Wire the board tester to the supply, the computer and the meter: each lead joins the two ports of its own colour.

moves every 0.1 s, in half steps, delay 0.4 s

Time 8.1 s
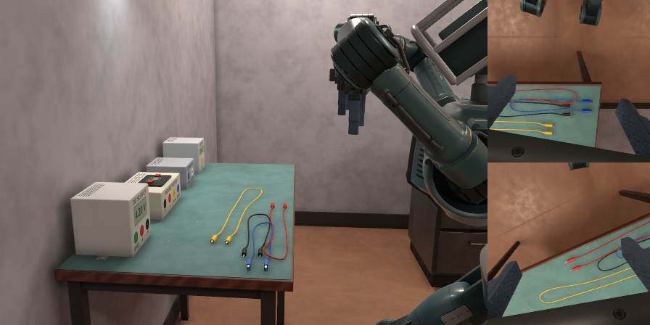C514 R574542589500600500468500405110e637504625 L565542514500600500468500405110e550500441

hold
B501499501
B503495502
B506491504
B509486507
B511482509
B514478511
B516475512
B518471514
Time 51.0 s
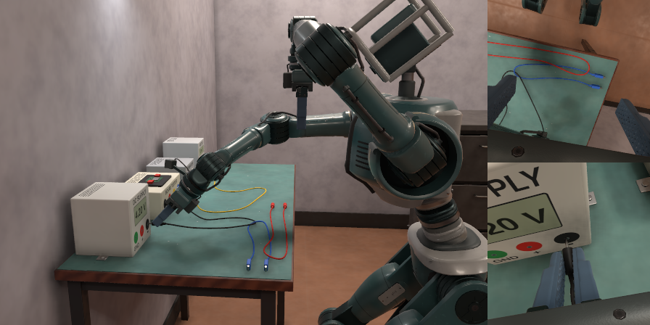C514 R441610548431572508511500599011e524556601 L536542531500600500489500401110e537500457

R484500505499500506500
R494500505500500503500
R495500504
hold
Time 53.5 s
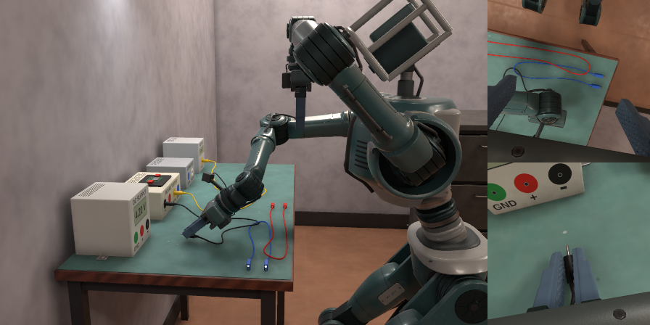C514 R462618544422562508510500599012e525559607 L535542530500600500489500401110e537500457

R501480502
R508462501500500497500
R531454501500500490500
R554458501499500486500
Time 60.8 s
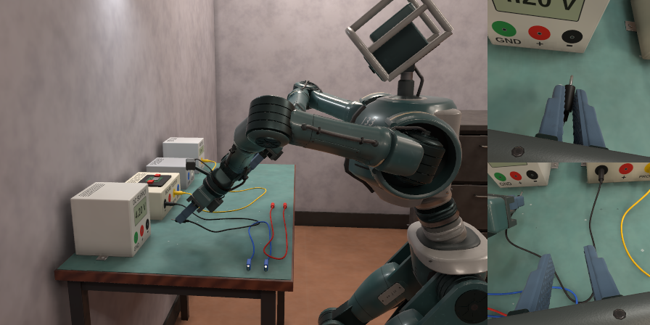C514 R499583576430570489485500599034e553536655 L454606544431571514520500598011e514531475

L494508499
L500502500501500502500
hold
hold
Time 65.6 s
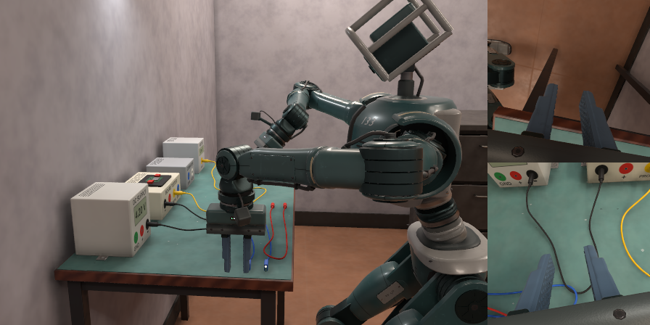C514 R499583576430571489485500599034e553536655 L499604461500600500400500508026e556540413

B500496500
B500491500
B500485500
B500479500
B500474500
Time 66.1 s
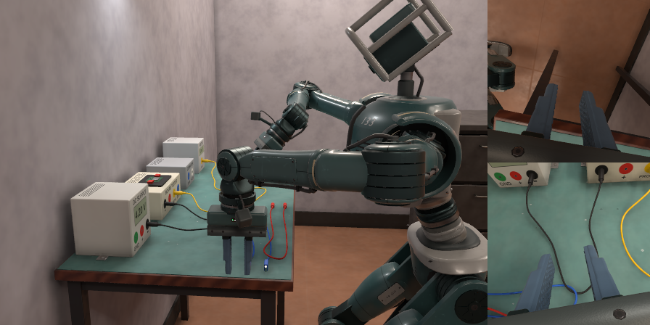C514 R499583577430571489485500599034e553536656 L499604462500600499400500508026e556540414

B500470500
B500467500
B500466501
B500466501
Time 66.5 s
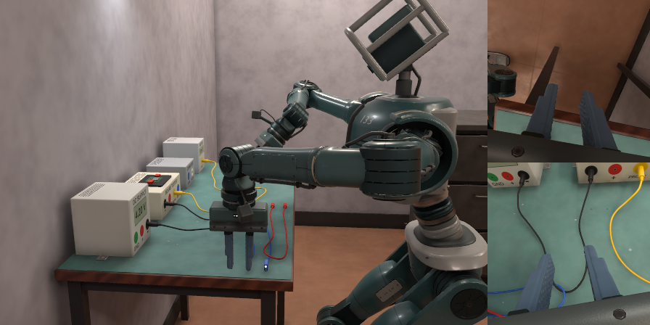C514 R500583585430571489485500599034e554536664 L500604470500600499400500508026e557540422

B500467500
B500468500
B500472500
B500477500
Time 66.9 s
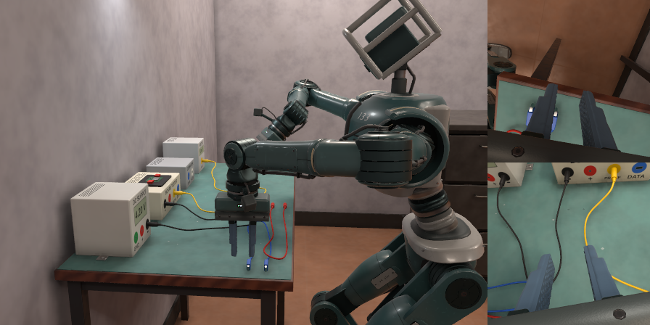C514 R501583600430571489485500599034e555536679 L502604485500600499400500508026e558540437

B500482500
B500487500
B500493500
hold
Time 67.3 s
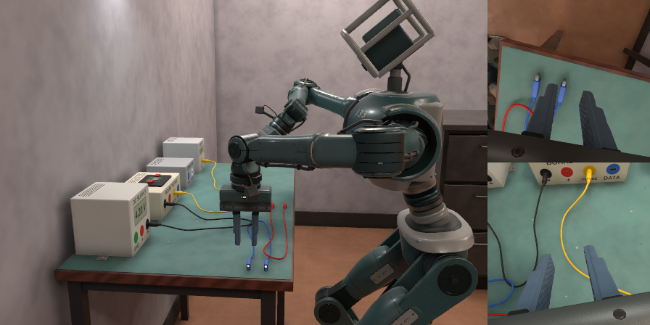C514 R503583613430570489485500599034e557536692 L503604498500600499400500508026e560540450

hold
hold
hold
L500502500
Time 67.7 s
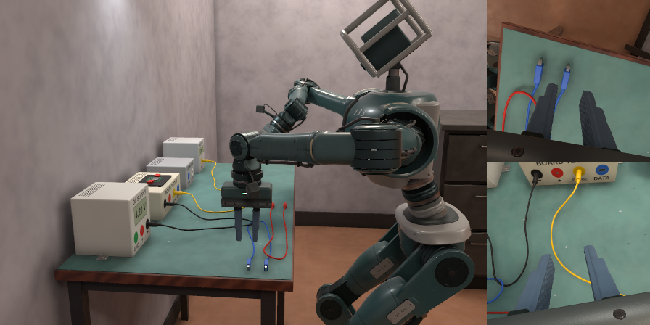C514 R503583616430570489485500599034e557536695 L504604501500600499400500508026e560540453

L501516494
L501534489
L501554482
L501566479
L502558486503498500500
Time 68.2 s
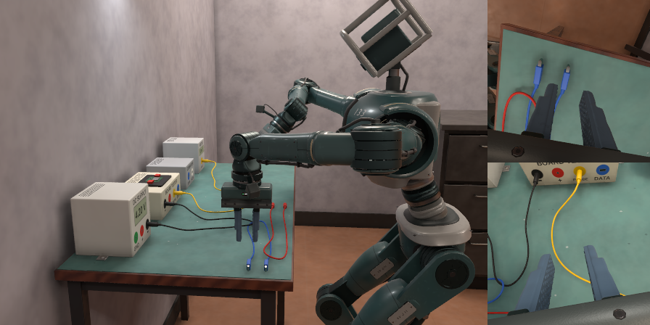C514 R503583616430570489485500599034e557536695 L504605501500600499400500508026e560541453

L501542494
L500522497
hold
hold
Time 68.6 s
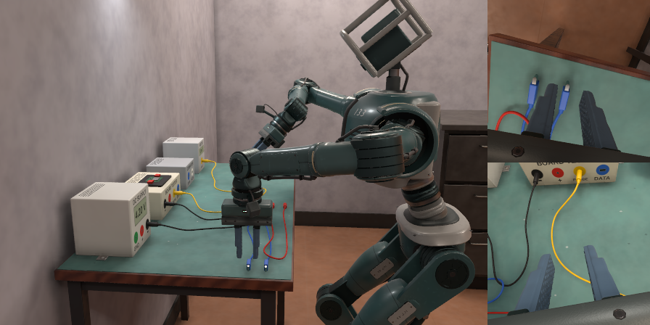C514 R503583616430571489485500599034e557536695 L504617497500600500400500508026e561544452

L501500502500500500474
hold
L500500500
hold
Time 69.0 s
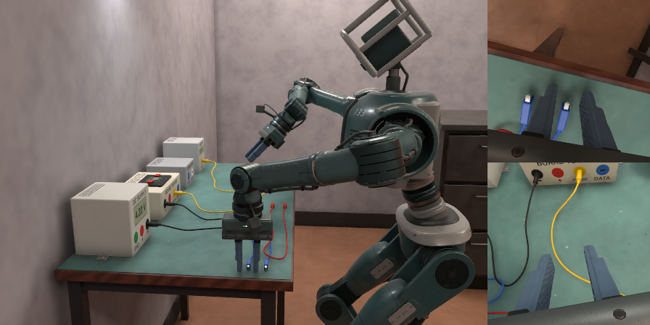C514 R503583616430570489485500599034e557536695 L504621497500600500400500507026e561545452

hold
hold
hold
hold
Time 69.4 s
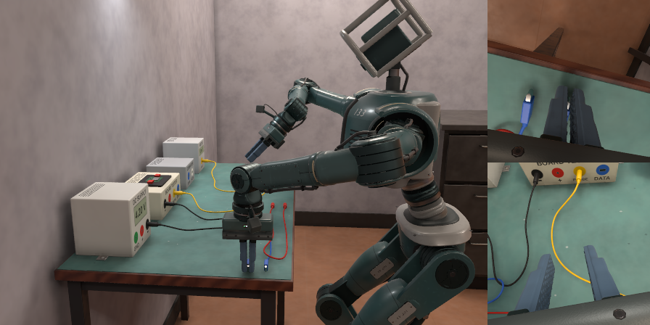C514 R503583616430571489485500599034e557536695 L504621497500600500400500507004e561545452

L498474501
L498446507500504503500
L492428529501514517500
L484424554503524533500
L476444573509532544500
L470470585514538550500
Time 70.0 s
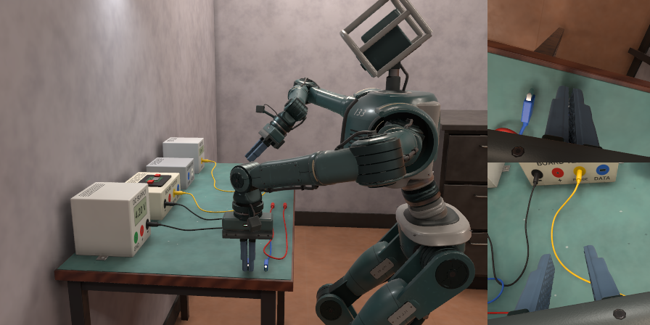C514 R503583616430571489485500599034e557536695 L504617497500600500400500507003e562544452

L469484590518540552500
L471486592522540551500
L471486592527540550500
L471484592531540549500
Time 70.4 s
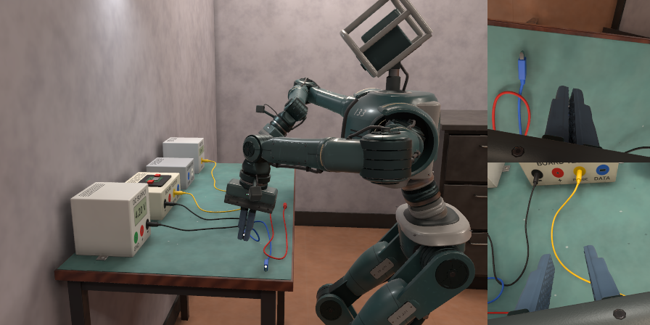C514 R503583616430570489485500599034e557536695 L501604507479598505405478523003e564544451

L471484592534542547500
L471484592536542543500
L471484589538540539500
R500500497 L474484589541538536500
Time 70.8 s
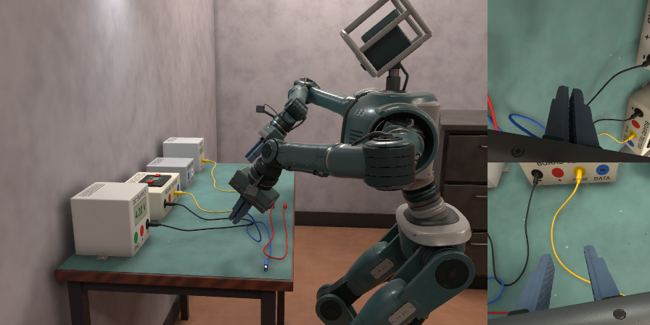C514 R503583616430571489485500599034e557536695 L493600530447577535436436542003e565547450

R498498481 L476486590543540529500
R498496461 L478490589543540525500
R495494435 L471492596539542520500
R493492407e430478415 L467494607534548514500
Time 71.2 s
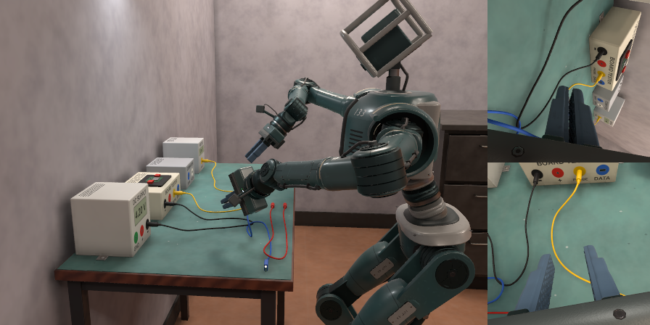C514 R503583616430571489485500599034e557536695 L487596550443544569473410535003e558553453

R483494394e430480398 L470496598525544509500
R469498399e441490396 L480500572515530503500
R463506427 L490500539508516501500e465496546
R459510461
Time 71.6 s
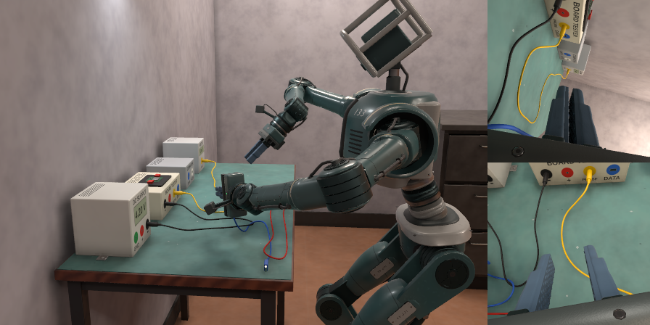C514 R503582608430571489485500599034e550535688 L483594568461514591494401513003e546560462

R470508488 L498498501
R486504498 L500500500
hold
hold
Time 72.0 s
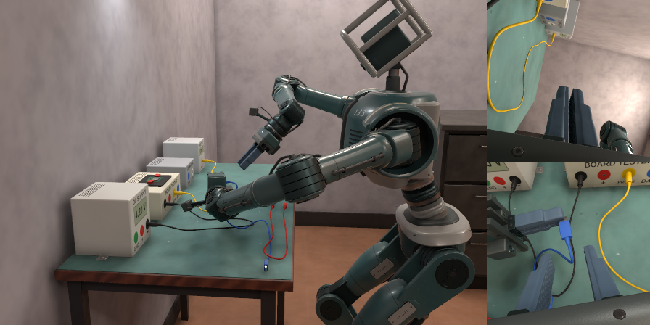C514 R495582586430571490485500599034e536533666 L478594584485500599500400500003e529560479

R477514503499500498497
R455530505
R454542503500498500500
R467544500
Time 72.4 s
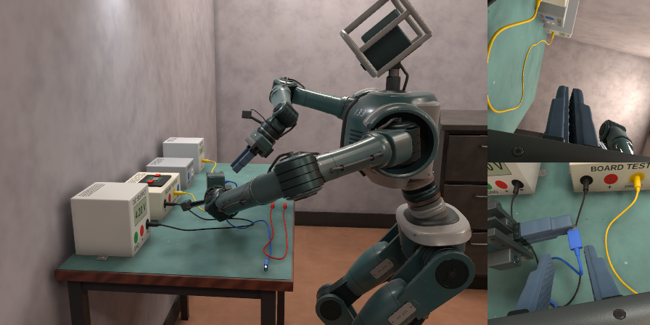C514 R492583586430571489485500599034e536534666 L478594584485500599500400500003e529560479

R482528499
R494508499
hold
R501500502500500500469
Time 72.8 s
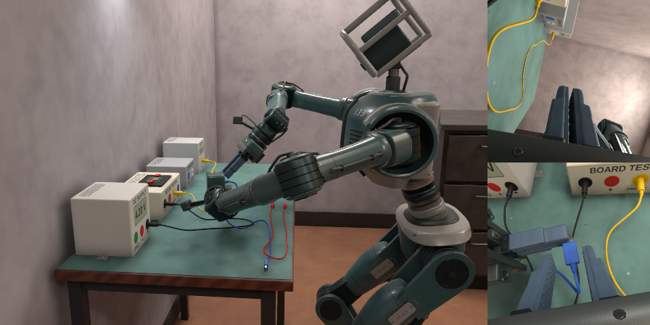C514 R484590586430571489484500599031e534539665 L478594584485500599500400500003e529560479

hold
R500500500
hold
hold
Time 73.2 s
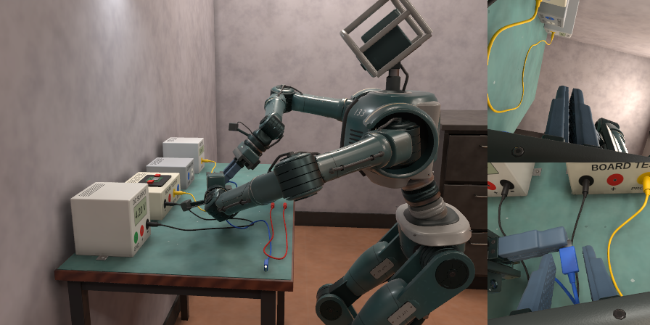C514 R483592586430571489484500599031e534540665 L478594584485500599500400500003e529560479

hold
hold
hold
L500502500500500500517
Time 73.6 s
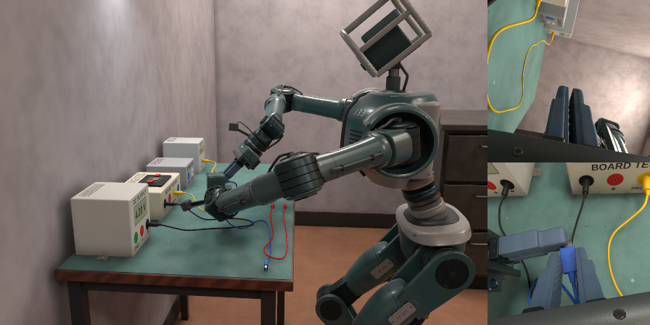C514 R483592586430571488484500599016e534540665 L478594584484500599500400500003e529560479

L500502497500500500519
L504502476
R500500503 L509500450497500500511
R496502524500502500500 L514500418489490499500
R490506551500506500500e517498538 L521496400478478497500
R483510582500508500500e530498561 L521494417463464498500
R479512606500510500500e541506575 L520494444453454499500
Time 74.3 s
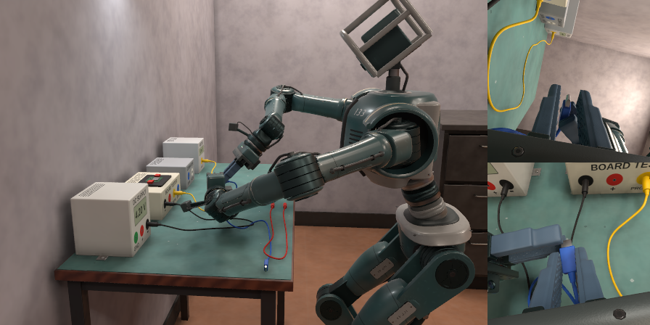C514 R483592586430571489484500599016e534540665 L478594582485500599500400500022e530560478

R474514619500512500500e550510583 L518496461448452502500
R474516619500512500500e552512573 L519496462447454504500e541490471
R474516619500512500500e555510566 L519496460444454506500e519498488
R474516622500512500500e557510562 L521498458442454507500e492490506
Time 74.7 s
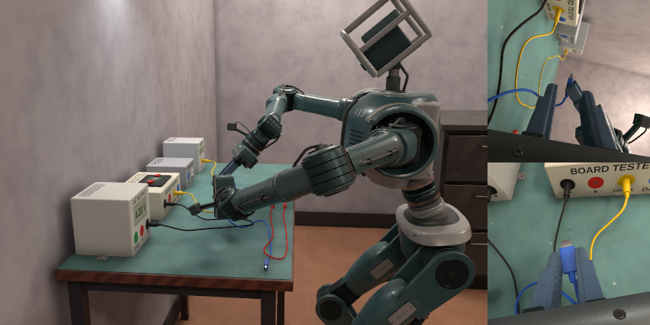C514 R480594600430571492488500599016e540541678 L482593563464521591496402521026e548549460

R472514623500512500500e556510555 L518492461441456513500e465478523
R472516623500512500500e551510546 L518492461441458516500e440472547
R474516622500512500500e549510540 L516494459440462517500e427468562
R473518621500510500500e542510531 L516492462438466518500e420468576
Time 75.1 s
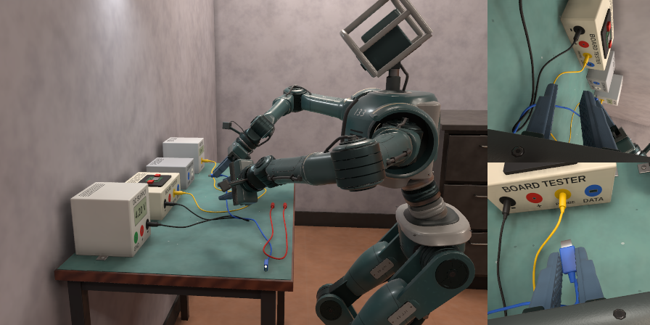C514 R475597627429571498497500600016e553543693 L487592554436550558486418556026e553547456

R461530609501510502500e522514515 L516492462436468519500e418464593
R449544591501508502500e497518500 L518492461435470518500e425466602
R449546558500506500500 L521494456438470508500e440464598
R460538524 L524500450445466495500e458452592
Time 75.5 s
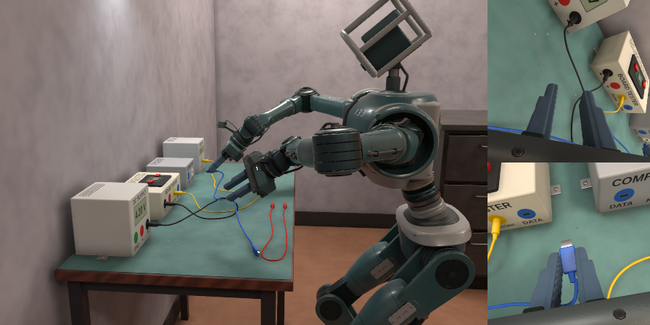C514 R469601654430571504506501600016e563545701 L491590545419557512474446580026e539540468

R477522503 L523508449467460478500e481448560
R492508499 L521516453496454462500e504468512
L519520460519454457500e522482473
L516520465532454460500e530490454
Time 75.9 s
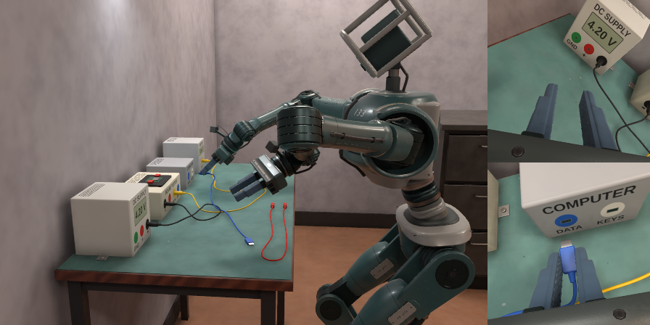C514 R459610671430571507511501599016e560549700 L496589536416545469458484589026e526532488

L515520468540456463500e537502440
L516520469544456468500e541516432
L516520469546456471500e546528429
L516522469547458473500e553534428
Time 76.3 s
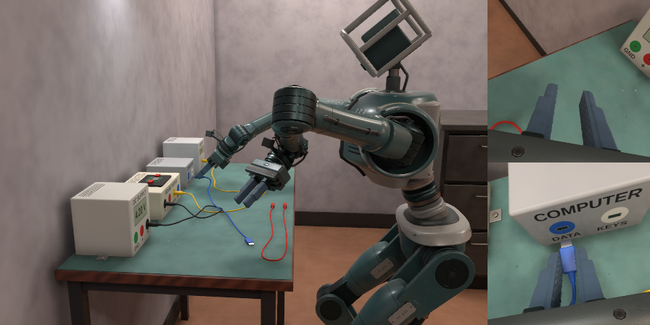C514 R457612671430571507511501599016e560550699 L500592526445565447430500571026e530527485

L516522469550458479500
L518522468549458484500
L527532451545462490500
L535542432539468492500
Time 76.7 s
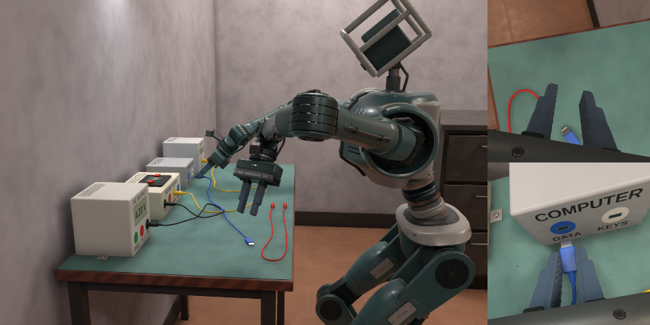C514 R457611671430571507511501599016e560549699 L504596519480590461410500544026e540532469

L533540436525480496500
L524532450
L513516472
hold
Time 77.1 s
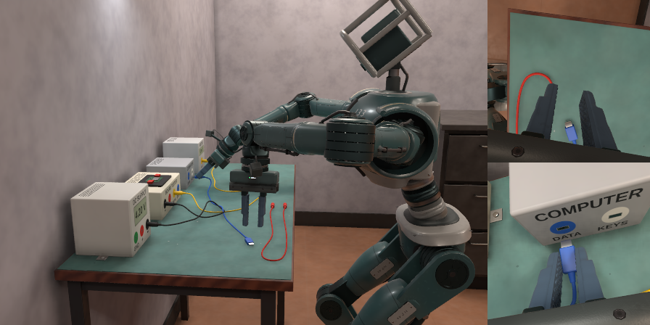C514 R457611671430571507511501599016e560550699 L509603509498600492401500515026e559543453

hold
hold
R491498502 L500500500
R484496502502500499500
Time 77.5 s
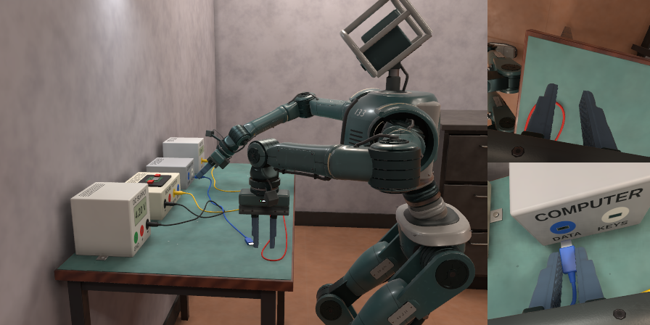C514 R457611671430571507511501599016e560550699 L514608500500600500400500509026e568547449

R483498501
R486498501
R487498503
R486498501498500501500
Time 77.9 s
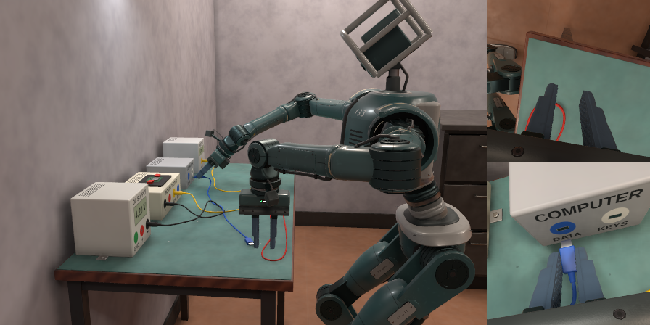C514 R457611671430571508511501599016e559550699 L514608500500600499400500509026e568547449

R484500502500500503500
R480500503
R478498505
R475498504
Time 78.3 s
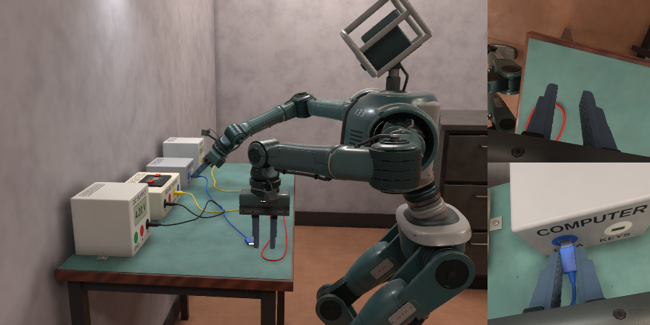C514 R453611671430571508511500599016e557549697 L514608500500600499400500509026e568547449

hold
hold
R494500502
R504502502501502502500
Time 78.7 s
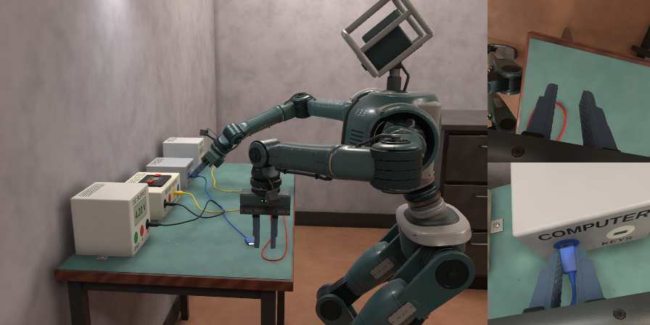C514 R452611671431572507511500599016e555550696 L514608500500600499400500509026e568547449

R506502501
hold
R503502500499500498500
hold
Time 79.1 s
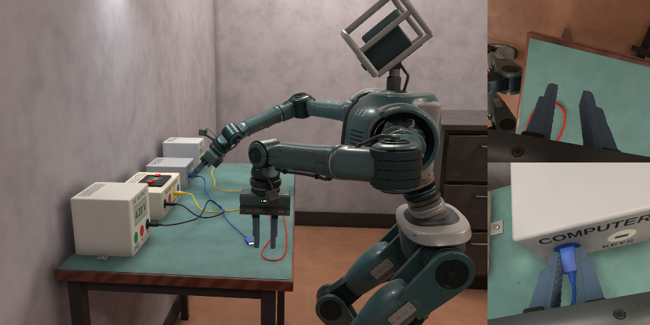C514 R451611671430571508511500599016e556550696 L514608500500600499400500509026e568547449

hold
R503502500500500500514
R504498499
R512476499 L494498505496510501500
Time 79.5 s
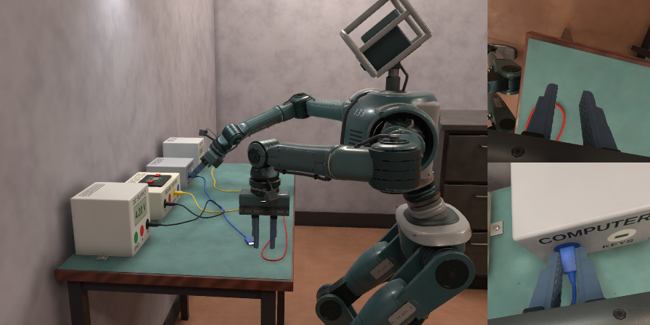C514 R451611671430571508511500599016e556550696 L513608500500600499400500509026e568547449

R521454491500496500500 L487494510490524503500
R536444462500480500500 L481488515482540504500
R546446426500464500500e530468519 L476484519479552506500
R546466397500448500500 L473482521477558510500
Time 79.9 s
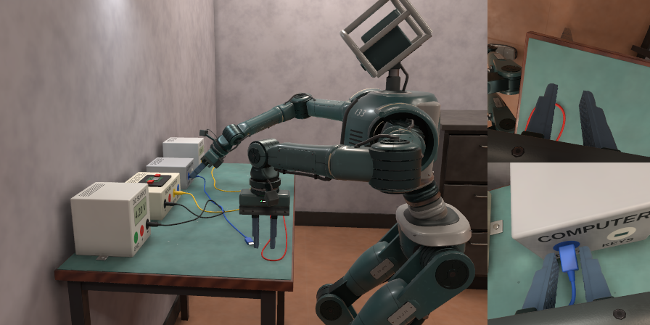C514 R452610671430571508511500599030e557549697 L513608500500600499401500510026e567547450

R544490379500438500500 L472482522477560513500
R542502375500436500500 L471482525478560515500
R542504373498434501500 L471482525479560519500
R542500373498434501500e474500480 L473482524483560521500e495490504
